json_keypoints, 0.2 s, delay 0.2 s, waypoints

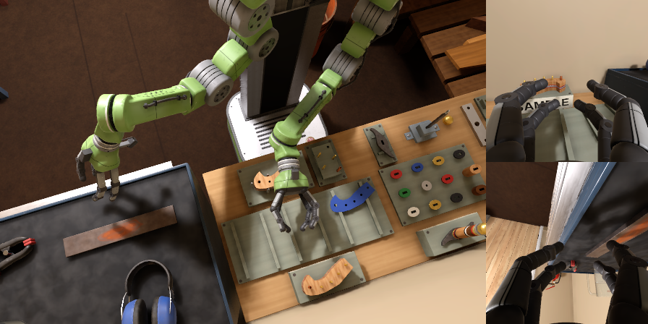R 295 -676 167, 21 -58 -79, 94 34 0, 65, tips 18 -12 146, 18 69 147, -18 52 147, -18 -9 146. L 566 -205 107, 98 -22 0, -22 -98 0, 60, tips 18 38 147, 18 -38 147, -18 -20 147, -18 20 147. Base. Camera 637 -368 1082, -28 8 -96, 30 95 -1
{"right": {"points": [270.8, -606.5, 261.9, 255.2, -690.4, 167.3, 335.6, -661.6, 167.0], "thumb": [18.1, -11.9, 146.5], "index": [18.4, 69.5, 146.9], "middle": [-18.4, 52.2, 146.6], "ring": [-18.4, -9.5, 146.5]}, "left": {"points": [449.4, -178.4, 107.7, 557.5, -243.9, 107.3, 575.2, -166.2, 107.0], "thumb": [18.4, 38.1, 147.0], "index": [18.4, -37.6, 146.6], "middle": [-18.4, -19.6, 146.6], "ring": [-18.4, 19.7, 146.6]}, "base": [0.0, 0.0, 0.000]}

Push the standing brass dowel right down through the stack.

{"right": {"points": [271.7, -607.1, 262.2, 256.3, -690.3, 167.1, 336.3, -661.9, 167.2], "thumb": [18.3, -11.6, 146.8], "index": [18.4, 69.7, 146.7], "middle": [-18.4, 52.5, 146.6], "ring": [-18.4, -9.2, 146.4]}, "left": {"points": [449.0, -176.4, 88.7, 557.4, -241.2, 94.1, 574.6, -163.7, 94.2], "thumb": [18.4, 37.9, 147.0], "index": [18.4, -37.2, 147.0], "middle": [-18.4, -20.3, 145.7], "ring": [-18.4, 20.4, 145.7]}, "base": [0.0, -0.3, 0.000]}
